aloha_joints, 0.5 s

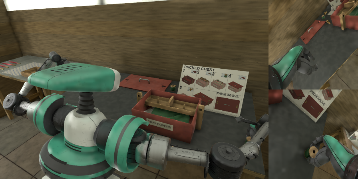R joints 96 83 -83 62 106 -55 -28, 544 -637 838, -1 0 -100, 100 2 -1, 37, tips 15 20 124, 24 70 125, 6 72 125, -10 40 65, -21 39 59. L joints 135 100 -80 121 102 -90 10, 401 380 1052, 0 0 -100, -97 26 0, 8, tips 15 -30 124, 15 -63 126, 6 -43 74, -10 -40 66, -22 -40 59. Torso joints 147. Base. Camera -276 -453 1499, 76 46 -47, 49 -87 -6
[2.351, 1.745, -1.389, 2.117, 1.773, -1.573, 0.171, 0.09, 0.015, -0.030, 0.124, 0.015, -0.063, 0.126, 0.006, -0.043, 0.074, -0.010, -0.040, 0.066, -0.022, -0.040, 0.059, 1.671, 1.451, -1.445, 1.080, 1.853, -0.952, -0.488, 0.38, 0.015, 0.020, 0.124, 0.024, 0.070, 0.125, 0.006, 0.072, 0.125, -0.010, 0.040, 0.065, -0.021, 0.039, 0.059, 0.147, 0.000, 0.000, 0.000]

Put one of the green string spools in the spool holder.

[2.352, 1.747, -1.389, 2.117, 1.773, -1.572, 0.169, 0.08, 0.015, -0.031, 0.124, 0.015, -0.063, 0.126, 0.006, -0.043, 0.073, -0.010, -0.040, 0.066, -0.022, -0.040, 0.060, 1.704, 1.461, -1.419, 1.125, 1.797, -0.996, -0.429, 0.22, 0.016, 0.034, 0.122, 0.023, 0.064, 0.124, 0.006, 0.065, 0.123, -0.010, 0.040, 0.059, -0.020, 0.039, 0.055, 0.147, 0.000, 0.000, 0.000]
